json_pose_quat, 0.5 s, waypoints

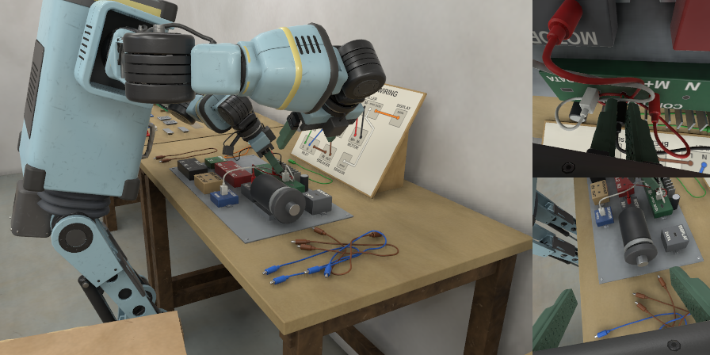R 300 -485 254, 0 70 -72, 100 0 -1, 100. L 434 -120 59, 54 -13 -83, 25 97 1, 11. Base. Camera -190 -1262 518, 43 83 -35, 89 -46 0
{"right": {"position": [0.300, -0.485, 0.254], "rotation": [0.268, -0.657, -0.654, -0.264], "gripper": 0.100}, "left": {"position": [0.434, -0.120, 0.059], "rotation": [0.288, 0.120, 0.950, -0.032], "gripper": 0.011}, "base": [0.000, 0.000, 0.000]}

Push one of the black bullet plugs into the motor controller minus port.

{"left": {"position": [0.434, -0.120, 0.053], "gripper": 0.000}}
